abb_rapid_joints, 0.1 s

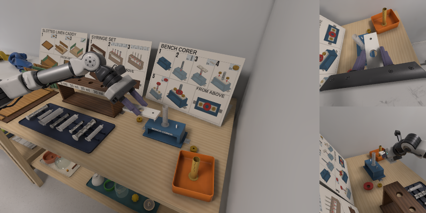R joints -42 79 79 107 72 62 33, 703 -258 157, -5 -76 -65, -100 7 0, 41. Torso joints 660. Base. Camera 272 -501 529, 74 29 -60, 36 -93 -1
MoveAbsJ [-41.5,79.1,78.5,107.4,71.6,61.6,33.5], vmax, fine, tool0;
g_MoveTo 40.6;
Set_torso [660.2];
Set_base [0.0,0.0,0.0];

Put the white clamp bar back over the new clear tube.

MoveAbsJ [-34.0,82.4,76.0,100.0,70.3,61.9,32.5], vmax, fine, tool0;
g_MoveTo 30.8;
